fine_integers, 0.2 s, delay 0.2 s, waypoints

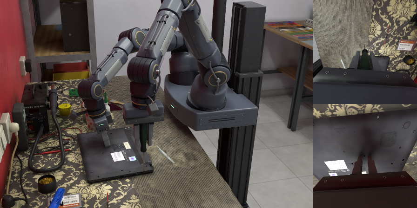R 480 205 36, -21 -1 -98, 6 -100 0, 14. L 397 507 194, 0 0 -100, 100 1 0, 26. Base. Camera 588 1452 747, -22 -89 -41, -97 23 1
47954,20539,3563,31166,996,-3347,1385,39686,50715,19422,22139,22278,7,2625,0,0,0

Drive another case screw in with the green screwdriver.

48024,20573,3565,31197,1036,-3304,885,39628,50728,19447,22155,22243,-41,0,-57,0,0
